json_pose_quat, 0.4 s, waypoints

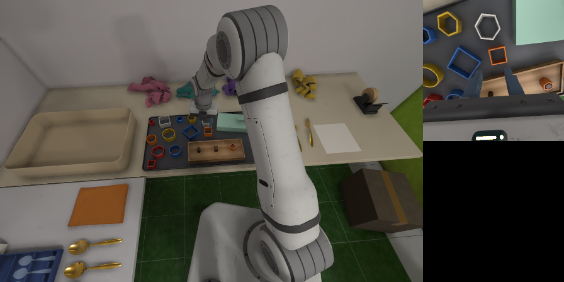R 517 287 894, 1 -1 -100, 7 -100 1, 40. Camera -6 162 1559, 55 10 -83, 18 -98 0
{"arm": {"position": [0.517, 0.287, 0.894], "rotation": [0.005, 0.999, 0.034, 0.004], "gripper": 0.040}}

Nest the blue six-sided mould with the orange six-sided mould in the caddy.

{"arm": {"position": [0.581, 0.433, 0.868], "rotation": [0.003, 0.998, -0.063, 0.004]}}
